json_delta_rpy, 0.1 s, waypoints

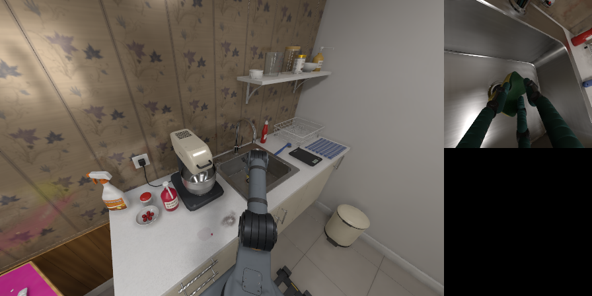R 621 -587 875, 50 -53 -69, 48 -49 73, 38. Base. Camera 13 118 1666, 69 -48 -54, -57 -82 0

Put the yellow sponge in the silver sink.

{"arm": {"position": {"x": 9.1, "y": -10.5, "z": -70.4}, "rotation": {"roll": -0.2, "pitch": -0.3, "yaw": -0.1}, "grip": 0.29}, "base": {"forward": -0.2, "left": 0.2, "turn_left": 0.0}}
